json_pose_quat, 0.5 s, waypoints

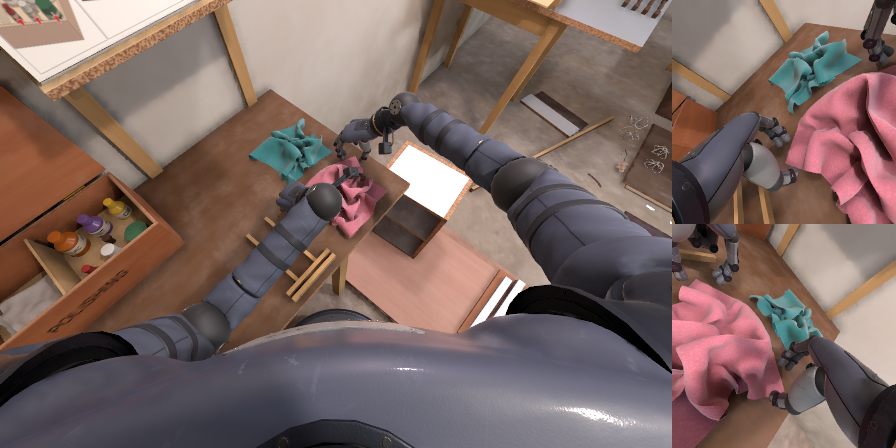R 616 -105 34, 1 2 -100, 38 92 3, 40, tips 15 20 125, 24 74 125, 6 74 125, -10 40 66, -22 39 59. L 458 49 33, 0 1 -100, -77 -64 -1, 40, tips 15 -19 124, 24 -74 125, 7 -74 125, -10 -40 66, -21 -39 60. Base. Head -6 66. Camera 110 -6 693, 41 -4 -91, -10 -100 0
{"right": {"position": [0.616, -0.105, 0.034], "rotation": [0.002, 0.194, 0.981, 0.013], "gripper": 0.040, "thumb": [0.015, 0.020, 0.125], "index": [0.024, 0.074, 0.125], "middle": [0.006, 0.074, 0.125], "ring": [-0.010, 0.040, 0.066], "little": [-0.022, 0.039, 0.059]}, "left": {"position": [0.458, 0.049, 0.033], "rotation": [0.004, -0.905, 0.425, -0.001], "gripper": 0.040, "thumb": [0.015, -0.019, 0.124], "index": [0.024, -0.074, 0.125], "middle": [0.007, -0.074, 0.125], "ring": [-0.010, -0.040, 0.066], "little": [-0.021, -0.039, 0.060]}, "base": [0.000, 0.000, 0.000], "head": [-0.100, 1.149]}

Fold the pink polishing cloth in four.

{"right": {"position": [0.613, -0.105, 0.013], "rotation": [0.002, 0.250, 0.968, 0.012], "gripper": 0.039, "index": [0.023, 0.074, 0.125], "little": [-0.021, 0.039, 0.059]}, "left": {"position": [0.462, 0.048, 0.013], "rotation": [0.008, -0.913, 0.407, 0.001], "ring": [-0.010, -0.040, 0.065], "little": [-0.021, -0.039, 0.059]}}
